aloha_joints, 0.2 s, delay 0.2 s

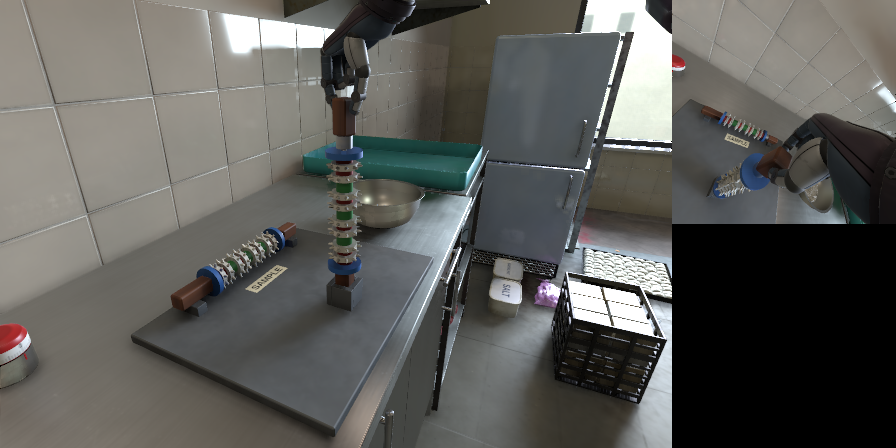R joints 135 23 -127 118 84 -71 113, 476 -69 320, 0 0 -100, 92 -39 0, 10, tips 12 23 104, 13 55 105, 6 37 54, -8 35 48, -18 35 44. Torso joints 813. Base. Camera 284 401 372, 37 -84 -40, -92 -40 -1
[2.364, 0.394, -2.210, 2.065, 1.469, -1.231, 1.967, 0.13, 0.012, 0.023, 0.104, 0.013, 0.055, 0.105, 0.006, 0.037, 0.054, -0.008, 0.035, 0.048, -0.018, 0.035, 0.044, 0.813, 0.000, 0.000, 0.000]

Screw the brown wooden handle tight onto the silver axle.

[2.360, 0.428, -2.203, 2.081, 1.436, -1.195, 1.895, 0.00, 0.013, 0.027, 0.103, 0.014, 0.051, 0.104, 0.006, 0.038, 0.052, -0.008, 0.036, 0.047, -0.018, 0.035, 0.043, 0.813, 0.000, 0.000, 0.000]
